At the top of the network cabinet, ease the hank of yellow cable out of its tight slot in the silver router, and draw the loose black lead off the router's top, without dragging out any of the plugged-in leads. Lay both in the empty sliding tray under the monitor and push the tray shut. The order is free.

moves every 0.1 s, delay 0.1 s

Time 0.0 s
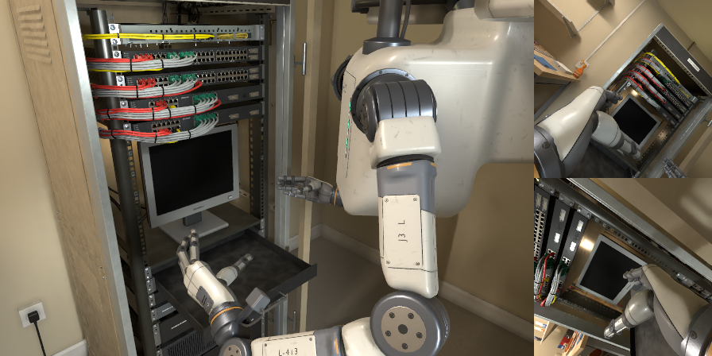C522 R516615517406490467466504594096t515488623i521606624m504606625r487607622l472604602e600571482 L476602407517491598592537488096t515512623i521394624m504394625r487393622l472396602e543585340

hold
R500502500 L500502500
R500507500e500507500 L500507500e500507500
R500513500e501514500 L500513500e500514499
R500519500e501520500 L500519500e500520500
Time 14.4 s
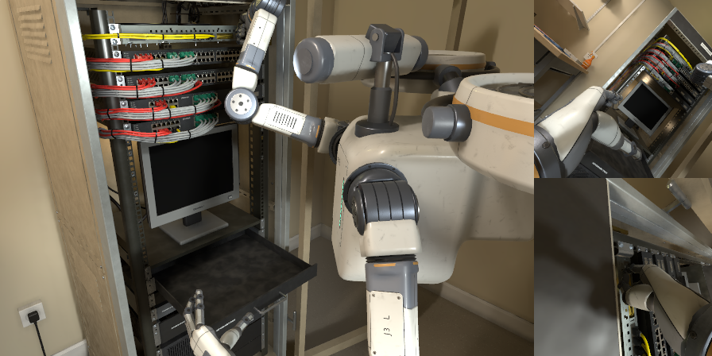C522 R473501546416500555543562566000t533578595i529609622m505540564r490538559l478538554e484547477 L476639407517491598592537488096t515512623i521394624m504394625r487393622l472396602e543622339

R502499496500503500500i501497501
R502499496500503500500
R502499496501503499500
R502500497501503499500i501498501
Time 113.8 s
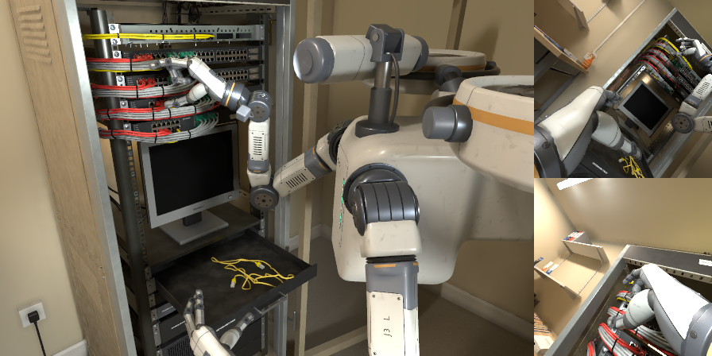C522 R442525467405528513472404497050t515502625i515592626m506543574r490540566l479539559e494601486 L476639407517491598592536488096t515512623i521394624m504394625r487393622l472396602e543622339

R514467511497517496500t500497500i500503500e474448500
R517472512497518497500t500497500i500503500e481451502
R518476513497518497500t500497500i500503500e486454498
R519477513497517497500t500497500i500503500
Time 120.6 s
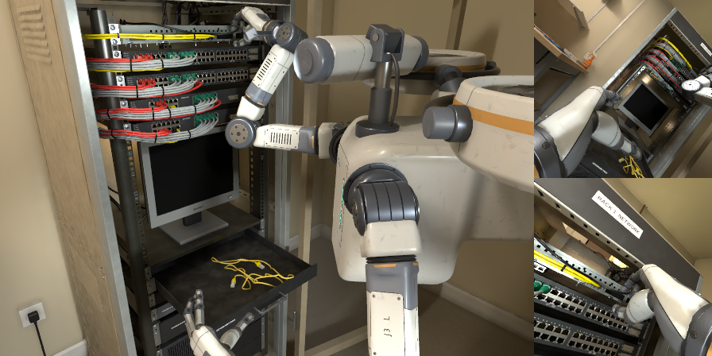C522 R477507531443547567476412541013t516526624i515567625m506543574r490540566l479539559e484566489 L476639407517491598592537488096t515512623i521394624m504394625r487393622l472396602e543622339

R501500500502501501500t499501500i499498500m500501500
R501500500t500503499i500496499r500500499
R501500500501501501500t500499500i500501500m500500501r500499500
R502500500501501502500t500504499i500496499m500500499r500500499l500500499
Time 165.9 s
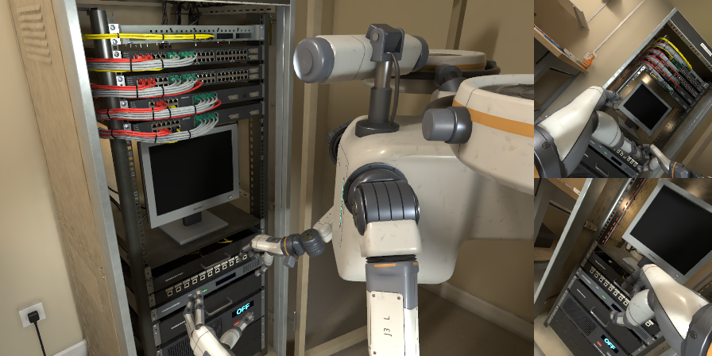C522 R486670491453587517422450538032t515515624i515580626m506544574r490540566l479539559e575610512 L476639407517491598592537488096t515512623i521394624m504394625r487393622l472396602e543622339

hold
hold
hold
hold
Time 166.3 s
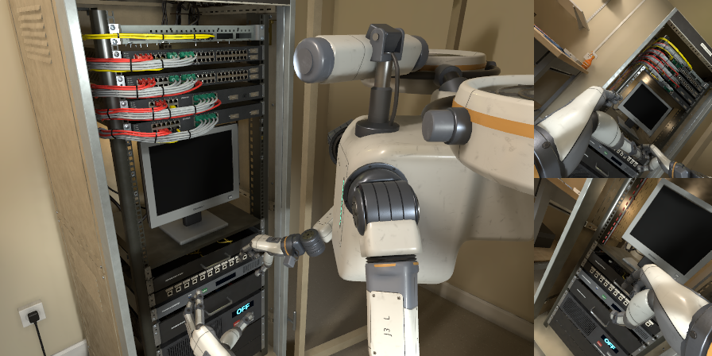C522 R486670491453587517422450538032t515515624i515580626m506544574r490540566l479539559e575610512 L476639407517491598592537488096t515512623i521394624m504394625r487393622l472396602e543622339

done
